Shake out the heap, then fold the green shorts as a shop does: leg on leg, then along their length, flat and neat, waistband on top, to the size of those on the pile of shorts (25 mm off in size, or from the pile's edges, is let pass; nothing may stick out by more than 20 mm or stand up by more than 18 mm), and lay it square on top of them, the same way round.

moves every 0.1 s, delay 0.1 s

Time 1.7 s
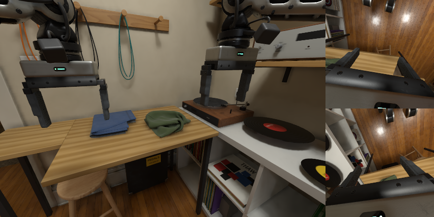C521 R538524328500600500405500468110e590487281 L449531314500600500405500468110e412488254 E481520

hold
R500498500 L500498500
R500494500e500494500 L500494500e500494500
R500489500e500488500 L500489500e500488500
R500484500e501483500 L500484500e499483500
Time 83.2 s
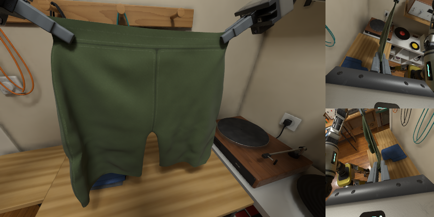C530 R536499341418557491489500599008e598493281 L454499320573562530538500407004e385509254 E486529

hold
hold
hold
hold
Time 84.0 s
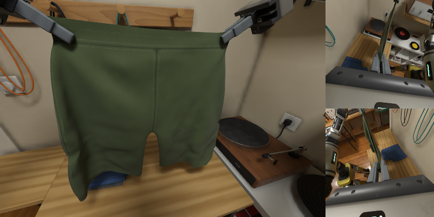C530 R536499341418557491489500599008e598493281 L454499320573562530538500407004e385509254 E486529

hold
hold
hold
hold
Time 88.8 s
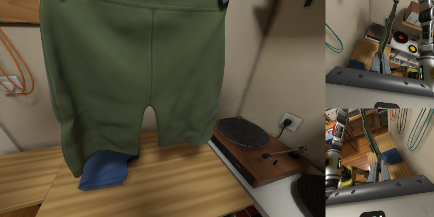C530 R534478348419558491489500599008e577490296 L453478327573562530538500407004e400495261 E486529

R501511497500500500500e522507494 L500511496
R502521493 L500521492
R503526490 L502526491
R504527490 L503527491
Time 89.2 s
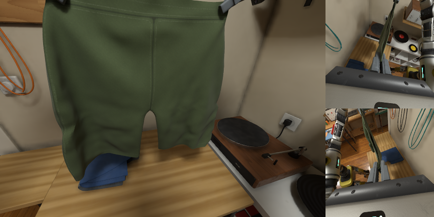C530 R534484347419558491490500599008e584493294 L453484325573562530538500407004e396498260 E486529

R503527491 L502527491
R503527491 L501527490
R503527490 L502527490
R502516493 L501516494
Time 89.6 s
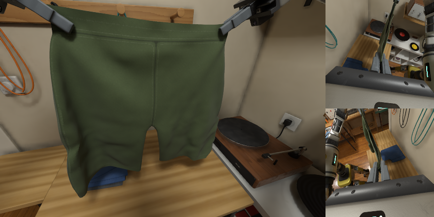C530 R535496343419558492490500599008e597500289 L454496321573562530538500407004e388506255 E486529

R500495501 L499495501
R499478507 L497478507
R498473509 L497472508e517480509
R498473509 L498472508
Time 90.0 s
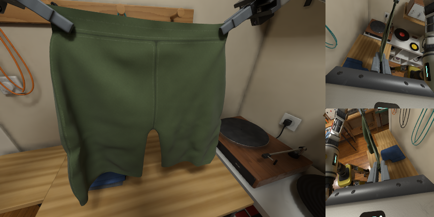C530 R535492344419558491490500599008e597500289 L454493322573562530538500407004e388506256 E486529

R498472509 L498472508
R498472509 L497472509
R497474508 L497474509
R499491503 L499491503
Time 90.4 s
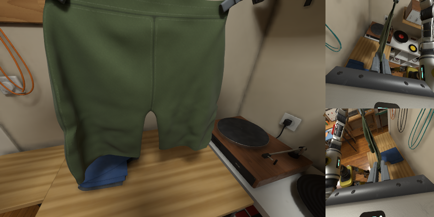C530 R534480348419558491489500599008e584493294 L453481326573562530537500407004e396498260 E486529

R501513496e523511495 L501512495
R504524492 L502525492
R504526490 L503527491
R503527491 L501527491
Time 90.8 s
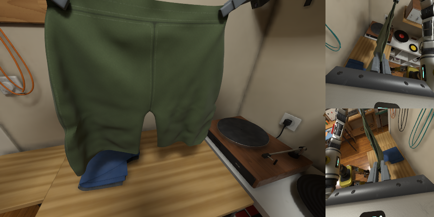C530 R534486346419558491489500599008e587495293 L453486324573562530538500407004e394500259 E486529

R503527491 L501526490
R503527491 L502526491
R503522492 L502521493
R501502499 L500502499
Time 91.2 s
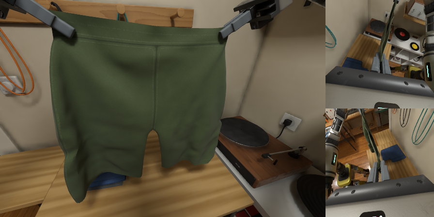C530 R535497342419558491489500599008e599502289 L454498321573562530538500407004e387507255 E486529

R499482506 L498482505e510487504
R498473508 L497473508
R498472509 L497472508
R498472509 L497472509
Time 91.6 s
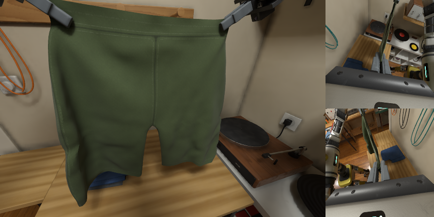C530 R535490344419558491489500599008e596499290 L454490323573562530538500407004e389504256 E486529

R497473509 L497472509
R498473509 L497472509
R499485505 L498484504
R501506498 L500506497
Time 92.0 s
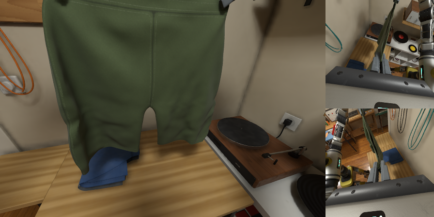C530 R534479348419558491489500599008e580492295 L453479326573562530537500407004e398497260 E486529

R503522493 L502522493
R504527491 L503527491
R504527491e534520490 L502528490
R503527491 L501527490
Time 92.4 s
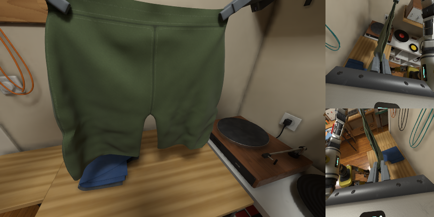C530 R534488345419558491489500599008e590495292 L454488324573562530538500407004e393501258 E486529

R503527490 L502527491
R503526490 L502526492
R502516494 L501515494
R501503498 L500502497
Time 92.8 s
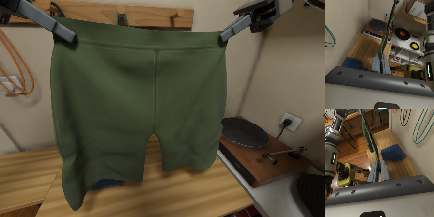C530 R535499341419558492490500599008e601504288 L454499320573562530538500407004e385508254 E486529

R501497500
hold
hold
hold
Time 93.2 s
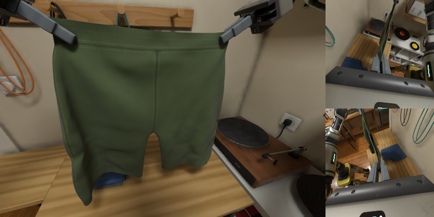C530 R535499341419558491490500599008e601504288 L454499320573562530538500407004e385509254 E486529

hold
hold
hold
hold
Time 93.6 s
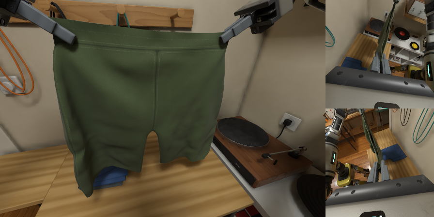C530 R535499341419558491490500599008e601504288 L454499320573562530538500407004e385509254 E486529

hold
hold
hold
hold
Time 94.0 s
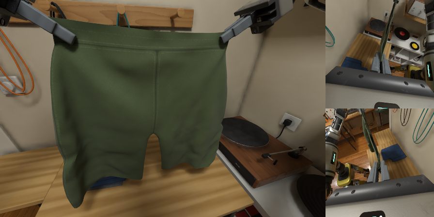C530 R535499341419558491490500599008e601504288 L455499320573562530538500407004e385509254 E486529

hold
hold
hold
hold
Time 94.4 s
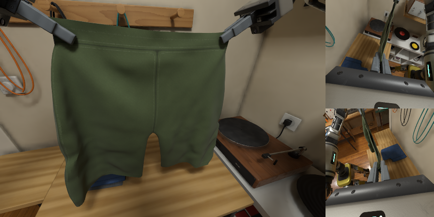C530 R535499341419558491490500599008e601504288 L455499320573562530538500407004e385509254 E486529

hold
hold
hold
Re499497499
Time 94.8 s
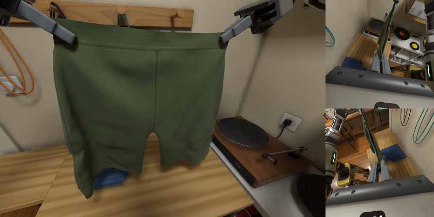C530 R535499341419558491490500599008e601504288 L455499320573562530538500407004e385509254 E486529

Re499491494
Re498487491
Re498487490
Re497486491
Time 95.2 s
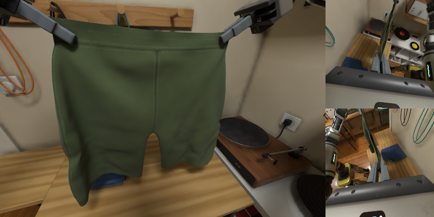C530 R535499341419558491489500599008e601501286 L454499320573562530538500407004e385509254 E486529

R500500500e495485491
Re494485491
Re493485492
Re492485492
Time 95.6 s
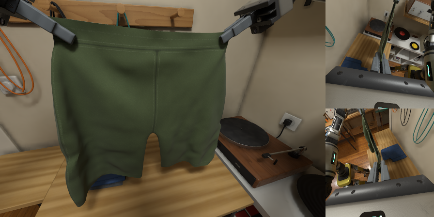C530 R535499341419558491489500599008e599494282 L454499320573562530538500407004e385509254 E486529

Re491485492
Re490484492
hold
Re496495498
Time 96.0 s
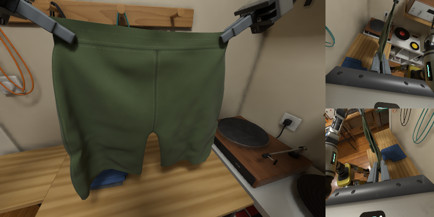C530 R535499341419558492490500599008e595488279 L455499320573562530538500407004e385509254 E486529

R501500500
hold
hold
hold
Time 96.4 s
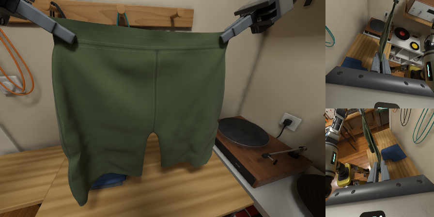C530 R535499341419558492490500599008e594487278 L454499320573562530538500407004e385509254 E486529

hold
B496500500
B486500500
B473500500
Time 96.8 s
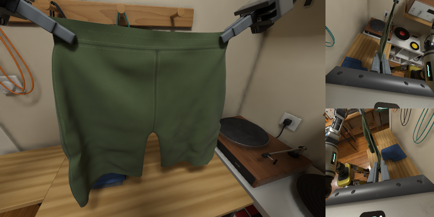C530 R535499341419558491490500599008e594487278 L454499320573562530538500407004e385508254 E486529

B460500499
B450500499
B442500500
B438500500
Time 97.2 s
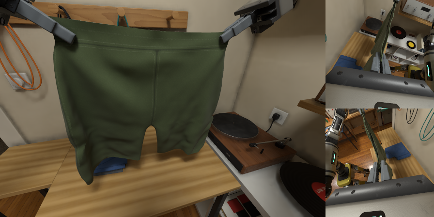C530 R535499341419558491489500599008e594487281 L455499320573562530538500407004e384509257 E486529

B438500499
B441500499
B446500500
B455500500
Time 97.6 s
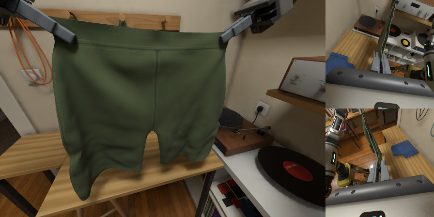C530 R535498341419558492490500599008e594487281 L455499320573562530538500407004e384509257 E486529

B466500500
L499500502 B478500500
hold
hold
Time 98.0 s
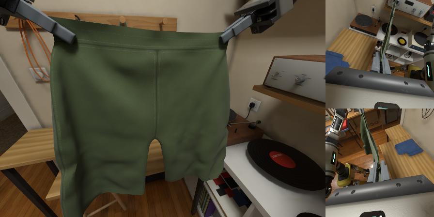C530 R535498341419558492490500599008e594487279 L454499320573562530538500407004e385509255 E486529

hold
hold
hold
hold
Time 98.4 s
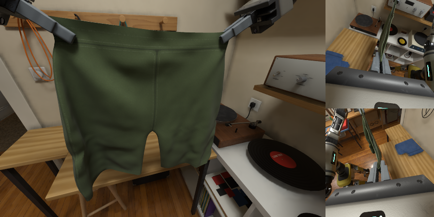C530 R535499341419558491489500599008e594487278 L454499320573562530538500407004e385508254 E486529

hold
hold
hold
hold
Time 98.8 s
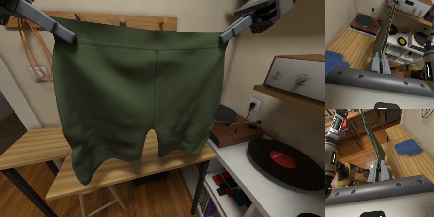C530 R535499341419558492490500599008e594487278 L455499320573562530538500407004e385508254 E486529

L500500500
hold
hold
hold
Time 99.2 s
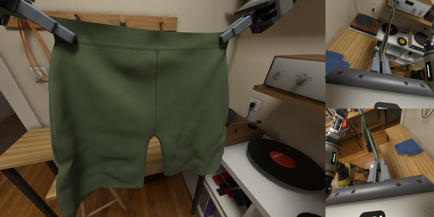C530 R535499341419558491490500599008e594487278 L455499320573562530538500407004e385509254 E486529

hold
hold
hold
hold
